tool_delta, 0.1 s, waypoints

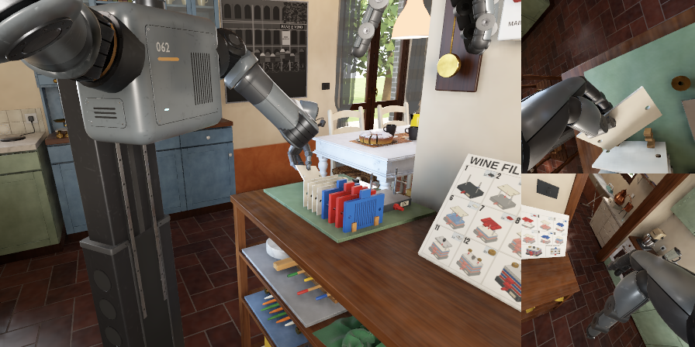R 173 -22 401, 0 100 0, 90 0 -43, 96, tips 17 -13 122, 29 106 123, 6 107 125, -18 107 121. L 169 377 1261, 28 81 -52, 71 -54 -45, 0, tips 16 -40 123, 24 -54 124, 6 -54 124, -13 -54 121. Base. Camera 499, -1 30 95, 100 3 0

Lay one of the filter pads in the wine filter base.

R500500500 L499503495501500500501t505467482i499520490m500509495r500504499 B500500499
